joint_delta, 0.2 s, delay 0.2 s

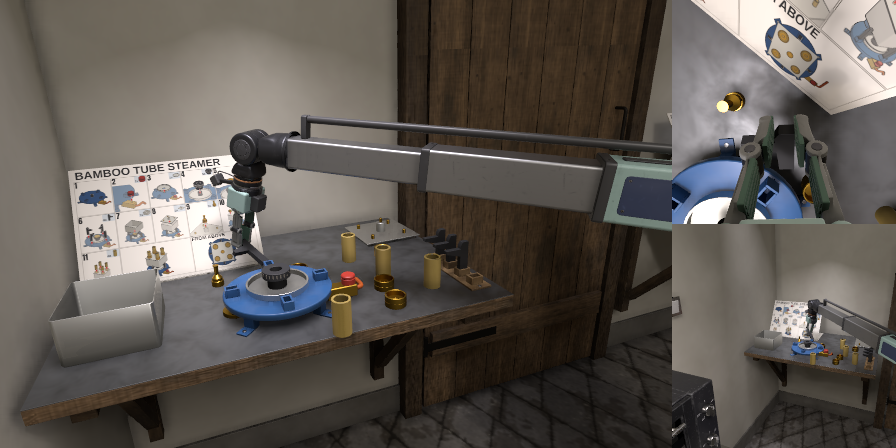R joints 42 95 257 252 -2 -79 6, 813 -687 93, 18 -20 -96, -74 -67 0, 20. Torso joints 537. Base. Camera 891 293 430, -29 -90 -31, -95 32 -5

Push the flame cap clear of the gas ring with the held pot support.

R450515517517498480503480 B500500500
